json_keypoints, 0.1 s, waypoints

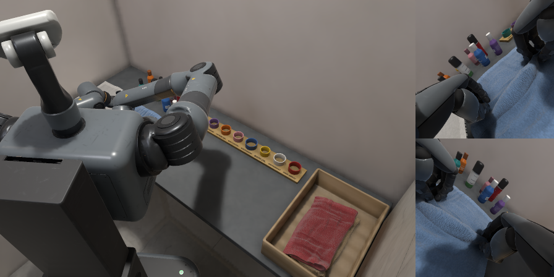R 477 8 18, 2 -2 -100, 85 -52 2, 0, tips 17 44 121, 25 60 124, 6 62 124, -13 55 121. L 580 141 17, 2 -1 -100, -73 68 -3, 0, tips 18 -46 120, 25 -61 125, 6 -61 124, -13 -55 121. Base. Camera -386 -364 933, 68 11 -72, 11 -99 -4
{"right": {"points": [475.1, 9.5, 138.0, 468.5, 13.0, 17.8, 486.0, 2.3, 18.2], "thumb": [17.5, 44.0, 120.6], "index": [24.7, 60.3, 124.4], "middle": [5.6, 61.7, 124.5], "ring": [-13.3, 55.1, 121.3]}, "left": {"points": [576.9, 143.1, 137.4, 572.2, 148.1, 17.2, 586.9, 134.5, 17.7], "thumb": [17.8, -45.8, 120.3], "index": [24.8, -61.2, 124.5], "middle": [5.6, -60.8, 124.2], "ring": [-13.3, -54.6, 120.6]}, "base": [0.0, 0.0, 0.000]}

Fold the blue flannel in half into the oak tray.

{"right": {"points": [475.9, 9.3, 148.0, 468.7, 12.9, 27.8, 485.8, 2.4, 28.2], "thumb": [22.6, 74.2, 102.1], "index": [22.7, 35.3, 113.3], "middle": [5.6, 48.1, 118.5], "ring": [-13.3, 54.6, 121.2]}, "left": {"points": [578.0, 142.2, 147.5, 572.2, 148.1, 27.3, 586.9, 134.5, 27.6], "thumb": [22.8, -74.7, 102.0], "index": [22.8, -36.2, 113.5], "middle": [5.6, -46.6, 118.2], "ring": [-13.5, -55.3, 120.6]}, "base": [-0.1, 0.0, 0.001]}
